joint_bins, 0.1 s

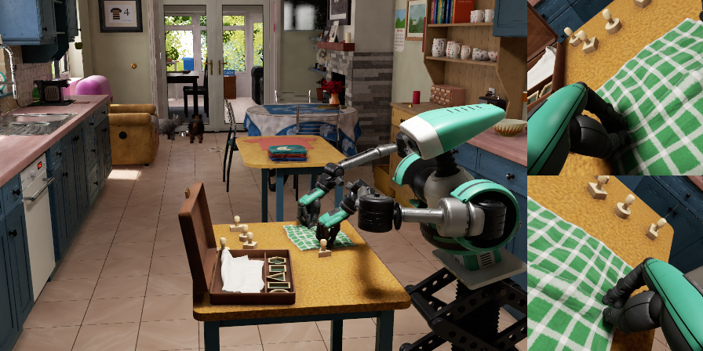R joints 69 113 -62 127 94 -37 13, 447 -386 16, 0 10 -100, 99 13 1, 2, tips 16 35 125, 25 51 126, 6 54 125, -10 40 60, -21 40 55. L joints 109 -5 -94 101 54 -90 107, 423 -198 15, 0 -11 -99, -100 4 -1, 0, tips 16 -38 124, 25 -50 126, 6 -52 124, -10 -40 61, -21 -40 55. Torso joints 121. Base. Camera 881 1632 714, -13 -96 -24, -99 13 0

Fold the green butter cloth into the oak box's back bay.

128 128 128 128 128 128 128 0 128 128 128 128 128 128 128 128 128 128 128 128 128 128 128 128 128 128 128 128 128 128 0 128 128 128 128 128 128 128 128 128 128 128 128 128 128 128 128 128 128 128
